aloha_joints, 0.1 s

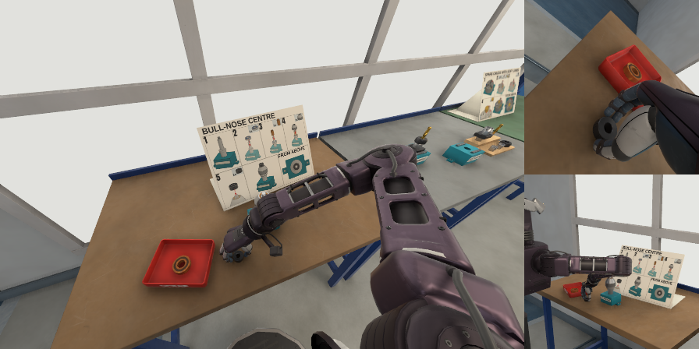R joints 89 48 -116 128 68 -32 5, 356 -44 15, 0 0 -100, 17 98 0, 32, tips 13 18 104, 20 62 105, 5 62 105, -8 34 55, -18 33 50. Torso joints 621. Base. Camera 129 -32 529, 69 -26 -67, -36 -93 0
[1.547, 0.846, -2.032, 2.228, 1.193, -0.563, 0.085, 0.40, 0.013, 0.018, 0.104, 0.020, 0.062, 0.105, 0.005, 0.062, 0.105, -0.008, 0.034, 0.055, -0.018, 0.033, 0.050, 0.621, 0.000, 0.000, 0.000]

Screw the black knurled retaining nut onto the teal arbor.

[1.548, 0.846, -2.032, 2.228, 1.193, -0.563, 0.085, 0.32, 0.013, 0.022, 0.104, 0.020, 0.057, 0.105, 0.005, 0.057, 0.105, -0.008, 0.034, 0.055, -0.017, 0.033, 0.050, 0.621, 0.000, 0.000, 0.000]
